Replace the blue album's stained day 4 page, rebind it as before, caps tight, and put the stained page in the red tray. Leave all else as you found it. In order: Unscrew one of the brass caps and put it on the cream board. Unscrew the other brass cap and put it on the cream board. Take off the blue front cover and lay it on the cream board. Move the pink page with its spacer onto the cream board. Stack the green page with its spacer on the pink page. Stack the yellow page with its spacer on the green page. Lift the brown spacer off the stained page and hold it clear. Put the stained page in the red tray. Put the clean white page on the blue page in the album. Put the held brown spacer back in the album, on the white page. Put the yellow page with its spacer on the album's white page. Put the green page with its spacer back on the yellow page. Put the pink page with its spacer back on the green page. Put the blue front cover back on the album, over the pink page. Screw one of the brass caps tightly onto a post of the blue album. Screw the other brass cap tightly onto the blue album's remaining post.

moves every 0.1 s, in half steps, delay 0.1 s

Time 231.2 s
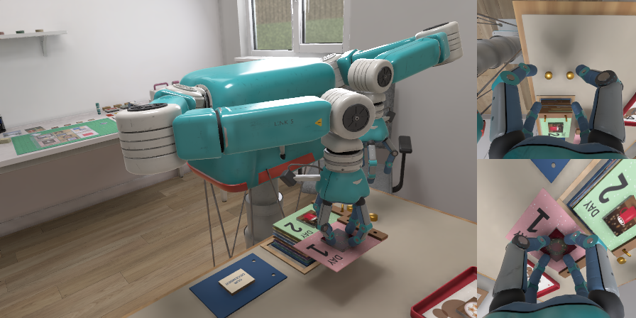C521 R537586384500600499580500560034t500478622i525500623m500525622r476500623e466536375 L568584439500600500599500488079t500546624i546500623m500453623r453500623e625521482

R472484580
R473486577
R476490569499498498500
R479496559
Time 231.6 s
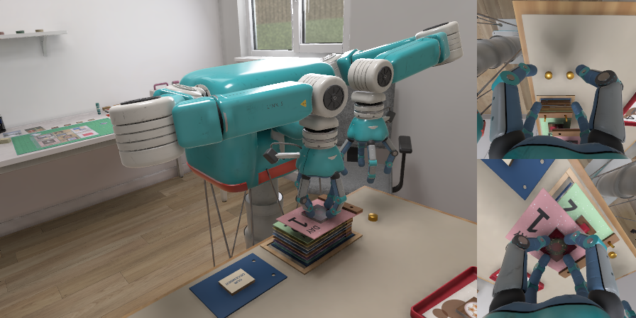C521 R531583401500600499579501561034t500478622i525500623m500525622r476500623e465533375 L568584439500600500599500488079t500546624i546500623m500453623r453500623e625521482

R486500540
R494504525
R497502512
hold
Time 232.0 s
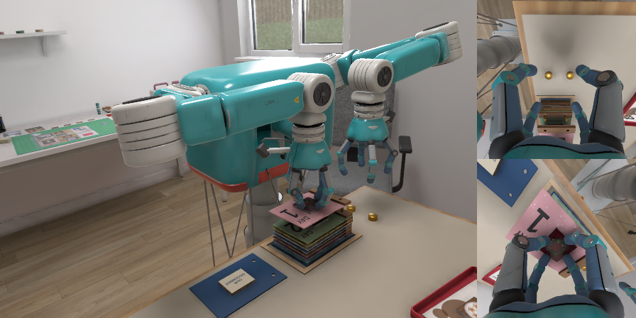C521 R529584408500600498579501562034t500478622i525500623m500525622r476500623e466533376 L568584439500600500599500488079t500546624i546500623m500453623r453500623e625521482

R498498501
hold
R501498502
R508500507
R515504513
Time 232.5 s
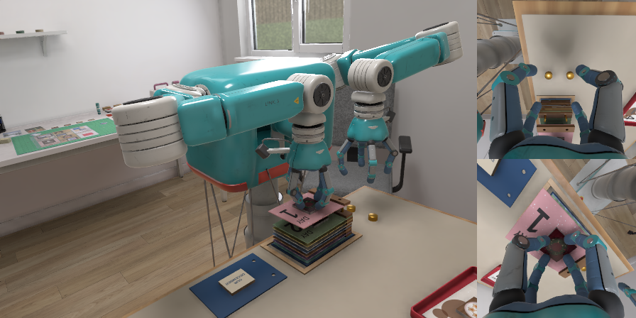C521 R529584409500600499579501561034t500478622i525500623m500525622r476500623e466533376 L568584439500600500599500488079t500546624i546500623m500453623r453500623e625521482

R511508510
R504508505
R498506501
R498504501
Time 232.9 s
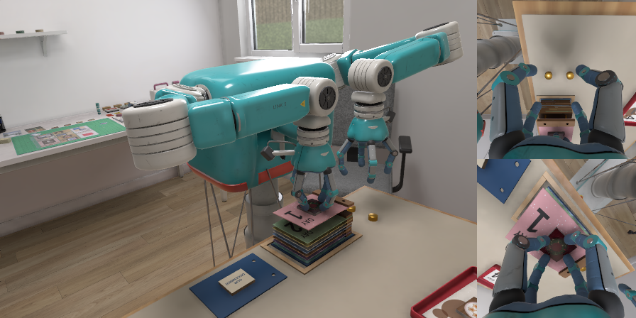C521 R531586410500600499579501561034t500478622i525500623m500525622r476500623e469534376 L568584439500600500599500488079t500546624i546500623m500453623r453500623e625521482

R499502503
hold
R501500502
R500498500
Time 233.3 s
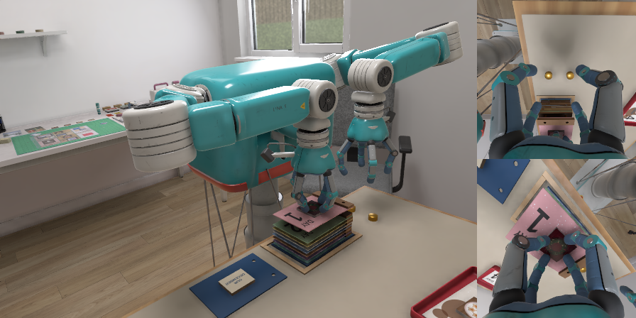C521 R531587410500600499579501561034t500478622i525500623m500525622r476500623e469535375 L568584439500600500599500488079t500546624i546500623m500453623r453500623e625521482

R497498499
hold
R496498502
R497498504
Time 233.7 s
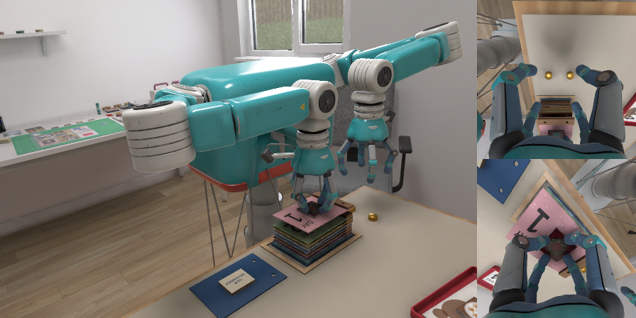C521 R531587410500600499579501562034t500478622i525500623m500525622r476500623e469535375 L568584439500600500599500488079t500546624i546500623m500453623r453500623e625521482

hold
R500498504
R501498502
R500500500
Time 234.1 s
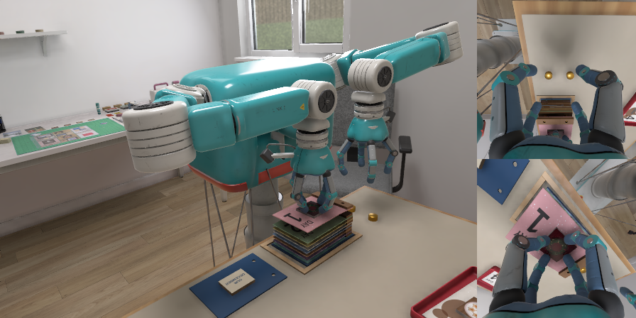C521 R531588410500600499579501562034t500478622i525500623m500525622r476500623e469535375 L568584439500600500599500488079t500546624i546500623m500453623r453500623e625521482

R500502500
R498504501
R498508501
R498512501
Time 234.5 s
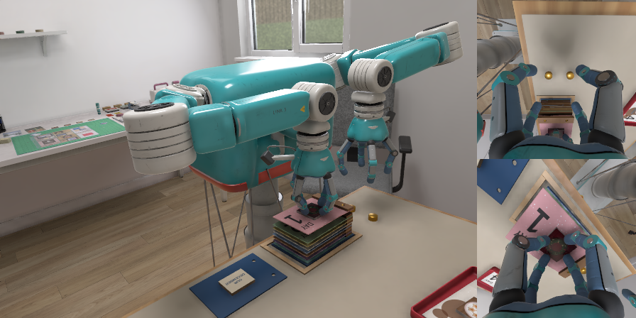C521 R531589410500600499579501562034t500478622i525500623m500525622r476500623e469536375 L568584439500600500599500488079t500546624i546500623m500453623r453500623e625521482

R499508503
hold
hold
R500498500
hold
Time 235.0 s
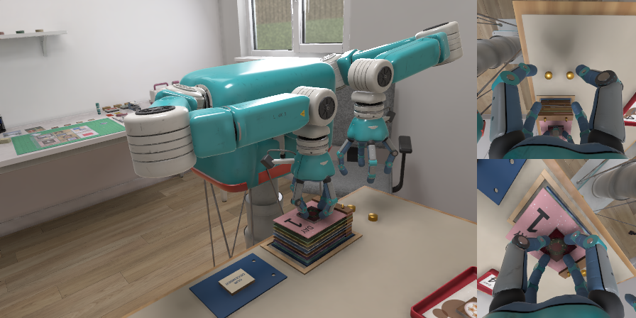C521 R531591410500600499579501562034t500478622i525500623m500525622r476500623e469537375 L568584439500600500599500488079t500546624i546500623m500453623r453500623e625521482

hold
R499498503i490500496m500491497
Rt500501499i495500498m500496498r505500498
R499496503t500492500i505500500m500505500r495500500
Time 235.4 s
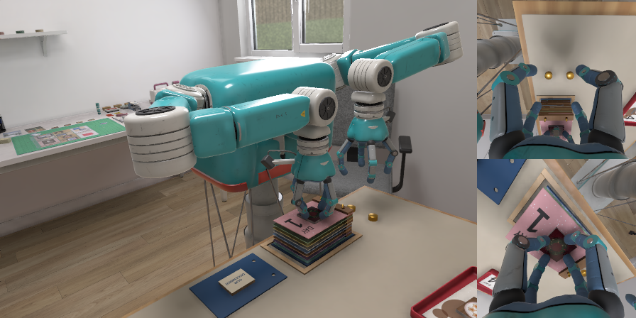C521 R531591410500600499579501562034t500478622i525500623m500525622r476500623e469537375 L568584439500600500599500488079t500546624i546500623m500453623r453500623e625521482

R498490501t500486501i511500501m500511501r488500501
R492476497t500486501i513500501m500513501r487500501
R484468490t500492501i509500501m500509501
R457474470i504500500r496500500e441476502
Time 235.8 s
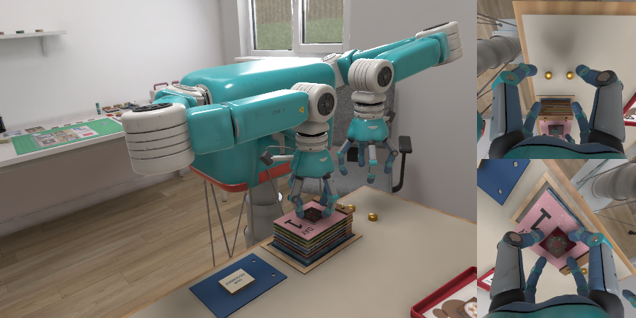C521 R530588409500600499579501561056t500465623i534500623m500534623r466500623e468536375 L568584439500600500599500488079t500546624i546500623m500453623r453500623e625521482

R429488450
R413496439
R411502434503502501500
R412510436
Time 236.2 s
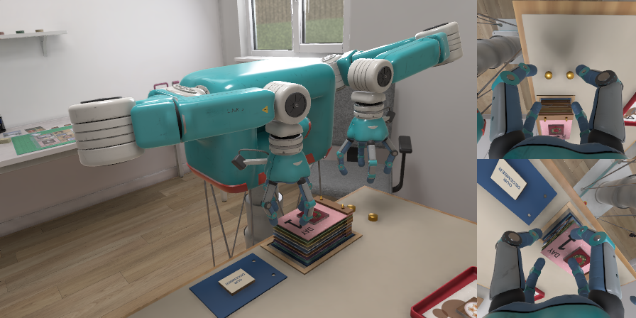C521 R515586398500600499579500561060t500463623i537500623m500537623r463500623e450532377 L568584439500600500599500488079t500546624i546500623m500453623r453500623e625521482

R415522439
R421538442
R430548451
R450540464
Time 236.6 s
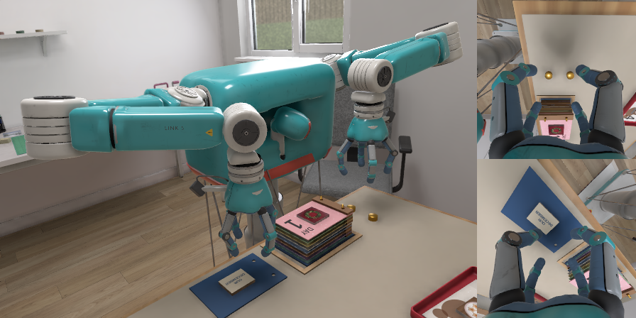C521 R497592386500600500579500561060t500463623i537500623m500537623r463500623e428531385 L568584439500600500599500488079t500546624i546500623m500453623r453500623e625521482

R466526476
R484512490
R496502497500502500500
hold
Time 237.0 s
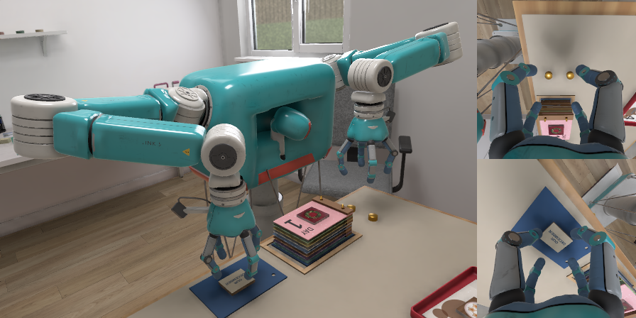C521 R491598381500600500579500561060t500463623i537500623m500537623r463500623e421531389 L568584439500600500599500488079t500546624i546500623m500453623r453500623e625521482

hold
R499496503
hold
hold
hold
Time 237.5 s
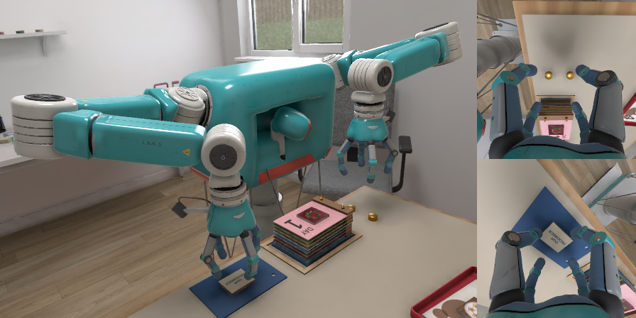C521 R491598381500600500580500560060t500463623i537500623m500537623r463500623e421531389 L568584439500600500599500488079t500546624i546500623m500453623r453500623e625521482

R501510502e503500496
R501522502e506504495
R499530503500498500500
R501530502
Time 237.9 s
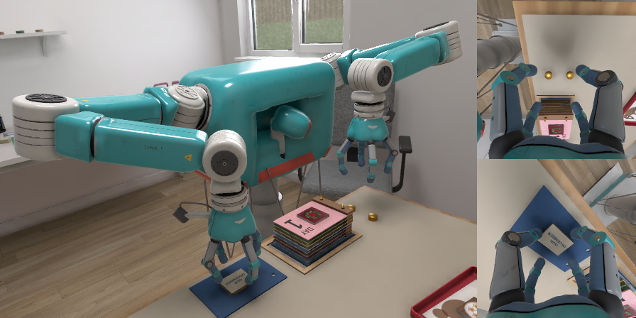C521 R491601381500600500580500560060t500463623i537500623m500537623r463500623e422532388 L568584439500600500599500488079t500546624i546500623m500453623r453500623e625521482

R501522502
R499514503
R499506503
hold
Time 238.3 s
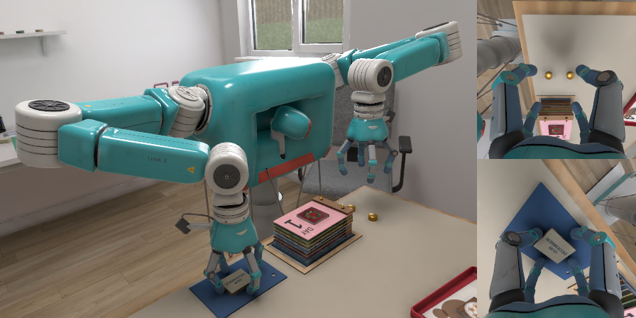C521 R491606381500600500579500561060t500463623i537500623m500537623r463500623e422534387 L568584439500600500599500488079t500546624i546500623m500453623r453500623e625521482

hold
R498498501t500509500i492500500m500492500r509500500
R498496501t500513500i488500500m500488500r512500500
Rt500510500i488500500m500488500r512500500
Rt500497499i488500500m500497500r513500500
R499496503t500505499i495500500m500496499r505500500
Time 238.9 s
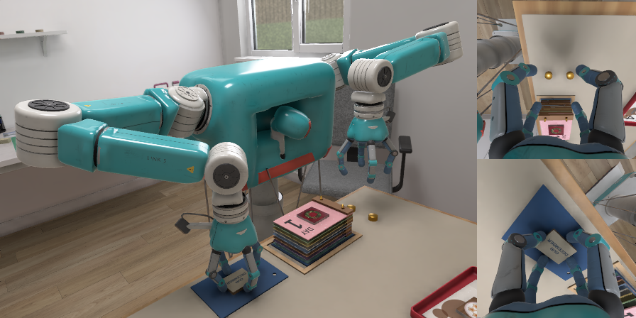C521 R491605381500600500579500561049t500470624i527500623m500532624r473500623e422534387 L568584439500600500599500488079t500546624i546500623m500453623r453500623e625521482

Rt500510497i495500498m500490497r506500497
Rt500515496i488500494m500483494r513500493
R500498500t500515495i484500492m500479492r517500492
R500498500t500509497i493500496m500487495r509500496
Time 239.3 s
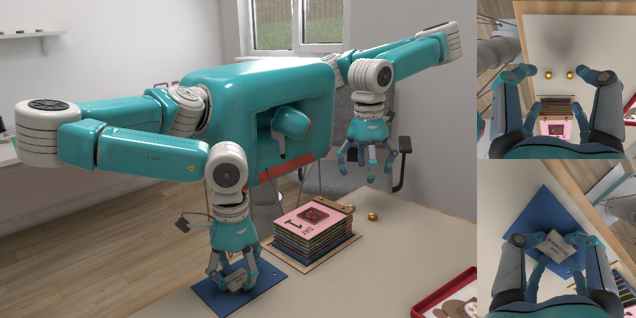C521 R491605382500600500579500561046t500471624i524500623m500531624r475500623e422534387 L568584439500600500599500488079t500546624i546500623m500453623r453500623e625521482

R500498500i497500498m500491497r504500498
R498494501i495500498m500491497r506500498
R498488501t500506498i494500498m500490497r507500497
R498480501t500507497i493500497m500488496r508500496
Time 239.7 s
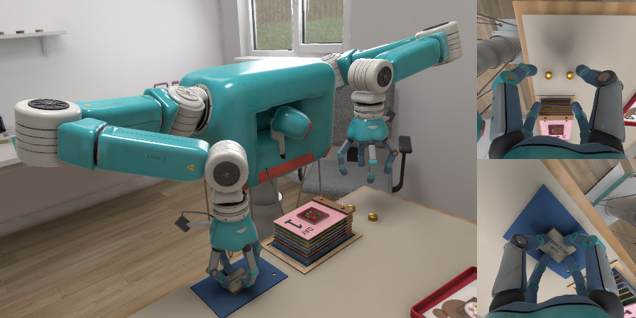C521 R491605381500600500579500561039t500475622i522500621m500527622r477500622e422534388 L568584439500600500599500488079t500546624i546500623m500453623r453500623e625521482

R500478500t500508497i491500497m500487496r510500496
R500484500t500509497i490500496m500486495r511500496
Rt500510496i489500495m500484494r512500495
R499498503
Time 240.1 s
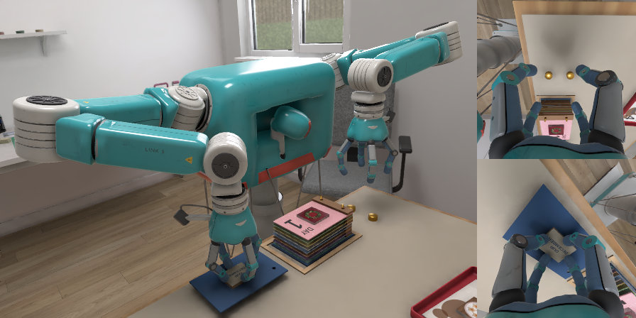C521 R491601381500600500579500561039t500475622i522500622m500527623r477500622e422532388 L568584439500600500599500488079t500546624i546500623m500453623r453500623e625521482

R499498503
R499494503
R504482505
R511464510
R524438517
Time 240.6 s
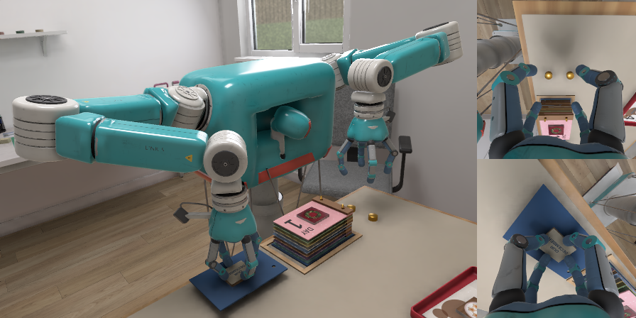C521 R492600382500600500579500561039t500475623i522500622m500527623r478500622e422532388 L568584439500600500599500488079t500546624i546500623m500453623r453500623e625521482

R535420527
R556434544501498502500
R576462557
R586480563e603506460
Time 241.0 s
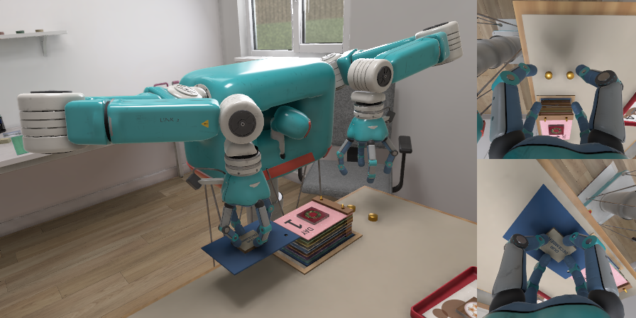C521 R500586388500600500579500561039t500475623i522500622m500527623r478500622e429530384 L568584439500600500599500488079t500546624i546500623m500453623r453500623e625521482

R587488565
R585490566500498500500
R580494561
R560500547
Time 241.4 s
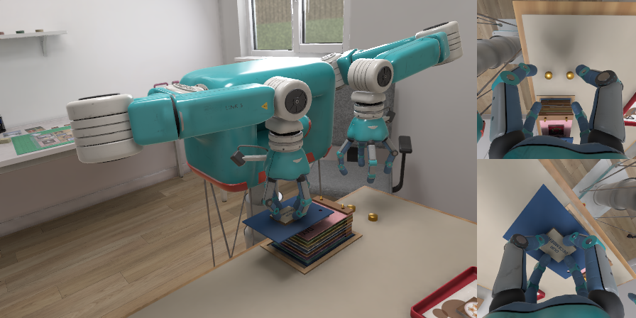C521 R519583401499600500578501562039t500475623i522500622m500527623r478500622e453531377 L568584439500600500599500488079t500546624i546500623m500453623r453500623e625521482

R537506531
R516504515500500500500
hold
hold
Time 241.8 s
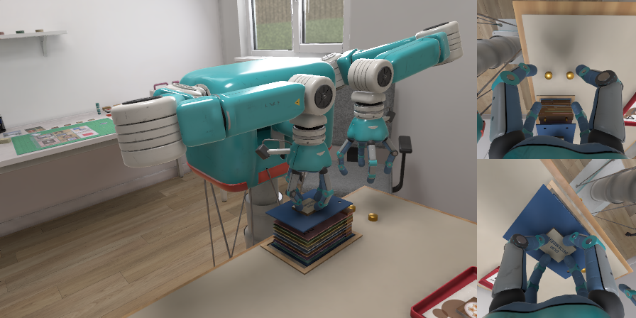C521 R529585408498600500578501562039t500475623i522500622m500527623r478500622e466533376 L568584439500600500599500488079t500546624i546500623m500453623r453500623e625521482

hold
R506500508
R514504515
R513506514
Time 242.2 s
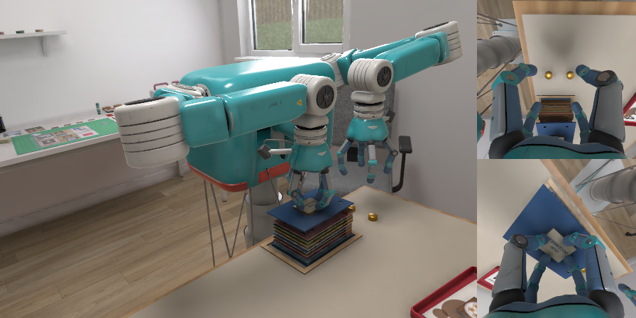C521 R530585409498600500578501562039t500475623i522500622m500527623r478500622e467533375 L568584439500600500599500488079t500546624i546500623m500453623r453500623e625521482

R505504506
R500502500
R499500498
R497498499
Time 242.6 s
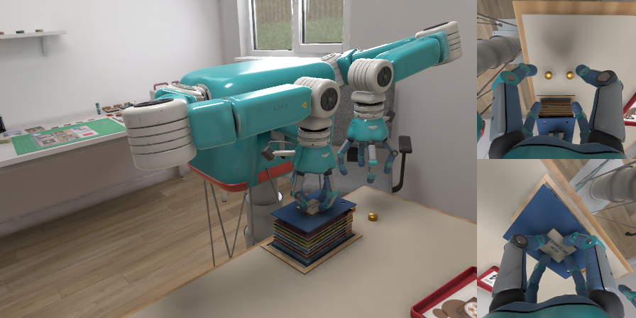C521 R531586410498600500578501562039t500475623i522500622m500527623r478500622e469534376 L568584439500600500599500488079t500546624i546500623m500453623r453500623e625521482

hold
R496498502
hold
R497498504
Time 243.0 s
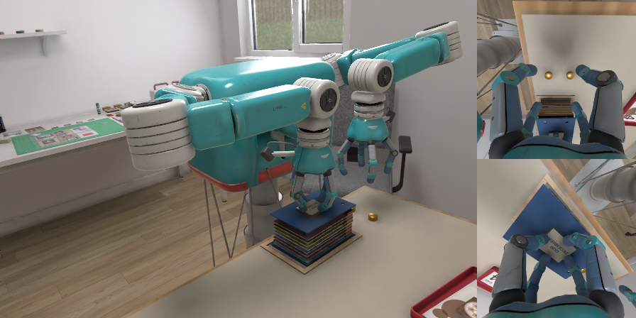C521 R531587410498600500578501562039t500475623i522500622m500527623r478500622e469534375 L568584439500600500599500488079t500546624i546500623m500453623r453500623e625521482

R500498504
hold
R501500502
R500500500
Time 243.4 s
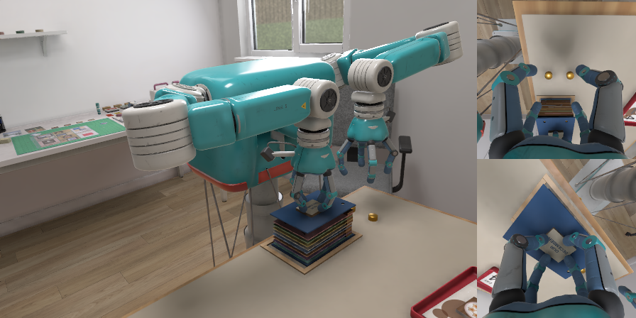C521 R531587410498600500578501562039t500475623i522500622m500527623r478500622e469535375 L568584439500600500599500488079t500546624i546500623m500453623r453500623e625521482

R500500500
R499498498
R497498499
R496498502
